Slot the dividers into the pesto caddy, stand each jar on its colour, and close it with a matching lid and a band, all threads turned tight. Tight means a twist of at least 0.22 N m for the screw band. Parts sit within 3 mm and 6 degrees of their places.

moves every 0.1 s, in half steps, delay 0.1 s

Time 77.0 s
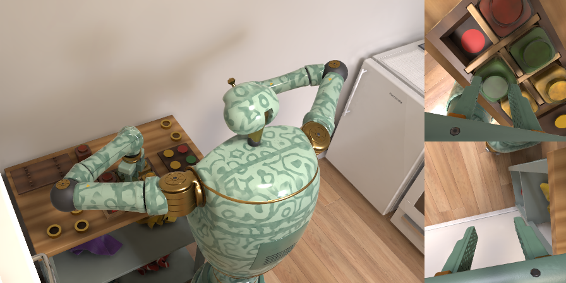C545 R565815571500600500414500449053e633735577 L458823511499600501534499594039e422765449

L500514500
L499506498
hold
hold
hold
L500502500500500500514
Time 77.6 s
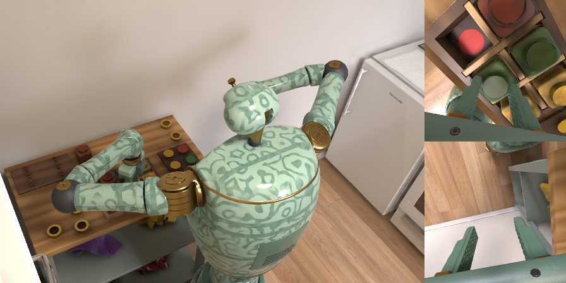C545 R565815571500600500414500449053e633735577 L457826511499600501534499594039e422767448

hold
hold
hold
hold
hold
L501476497
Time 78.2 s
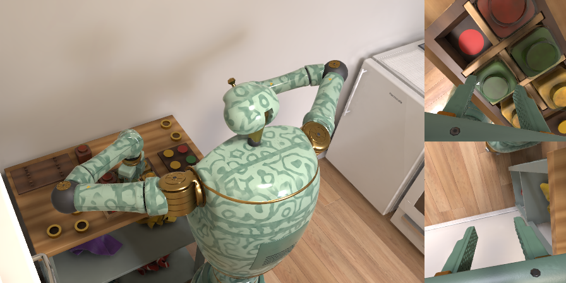C545 R565815571500600500414500449053e633735577 L457826511499600501534499594053e422767448

L498452501
L484442513500498500500
L464446528500496500503
L440458547500492500500
L421468564500490500500
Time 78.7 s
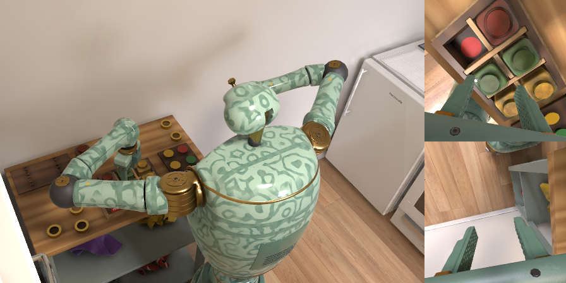C545 R565815571500600500414500449053e633735577 L452815515500600501532499595056e421762449

L409480573500488500500
L408488576501488502500
L408494574501488502500
L408498574501488502500
L408504574501486502500
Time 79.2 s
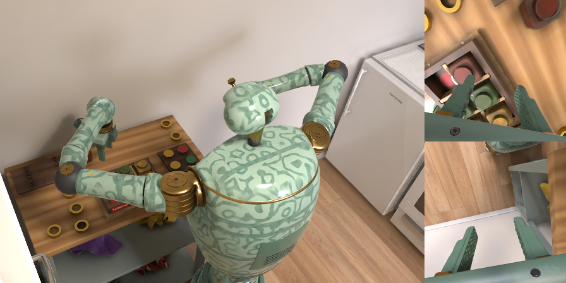C545 R565815571500600500414500449053e633735577 L429810534500600500522499598056e422760460

L408510576501486502500
L409520573502488504500
L419530565502490504500
L444538543502492504500
L469538524502494504500
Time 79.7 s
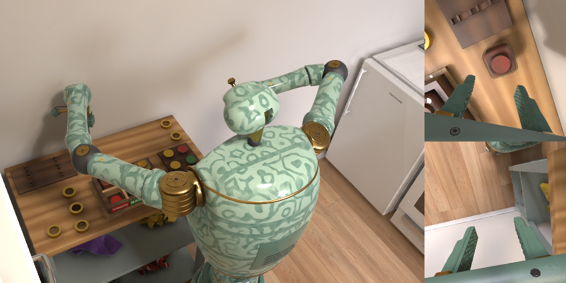C545 R565815571500600500414500449053e633735577 L407815551501600500512500599056e430762481

L486526508
hold
L500502500
hold
L502502499
